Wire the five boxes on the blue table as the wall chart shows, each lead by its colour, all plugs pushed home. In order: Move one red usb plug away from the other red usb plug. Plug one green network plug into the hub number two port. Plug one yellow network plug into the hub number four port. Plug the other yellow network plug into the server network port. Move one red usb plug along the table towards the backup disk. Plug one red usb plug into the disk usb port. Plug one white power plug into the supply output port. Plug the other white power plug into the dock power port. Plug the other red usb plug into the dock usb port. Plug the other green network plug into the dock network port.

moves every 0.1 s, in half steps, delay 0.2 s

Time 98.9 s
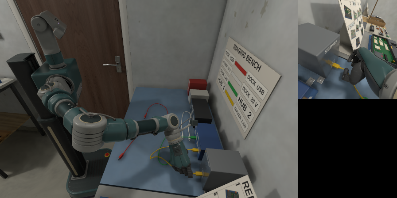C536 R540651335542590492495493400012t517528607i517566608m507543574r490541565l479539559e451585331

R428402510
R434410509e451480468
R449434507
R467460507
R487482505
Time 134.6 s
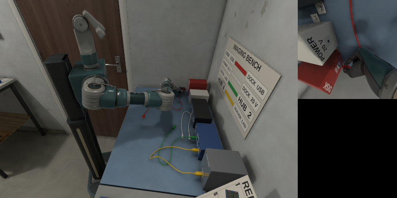C536 R568662508580508560496600491000t513536624i517554626m507546562r490544556l478542551e516612407

R499500498518500515500
R497500499516500516500
R497498499510500510500
hold
hold
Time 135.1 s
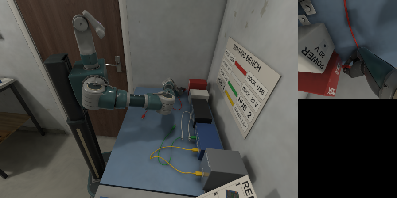C536 R568662507579511561482598505000t513536624i517554626m507546562r490544556l478542551e516614402

hold
R501498502
R504498503
R505498502
R504498500
R504498500
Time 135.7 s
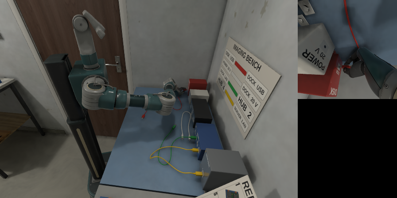C536 R569662507579511561481598507000t513536624i517554626m507546562r490544556l478542551e516614402

R504498500
R503498501
R504498500
R506500499
R506500499t503513496i502485494
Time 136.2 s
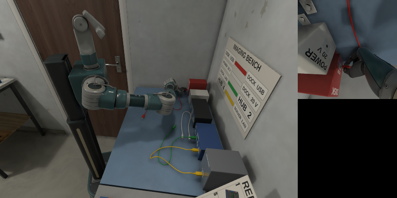C536 R570662507578511561480598507000t513536624i517554626m507546562r490544556l478542551e516614402

Rt503515495i502483493
Rt504517495i503481493
Rt505519494i504479492
R504498500t505520493i504477490
Rt505521492i505475489
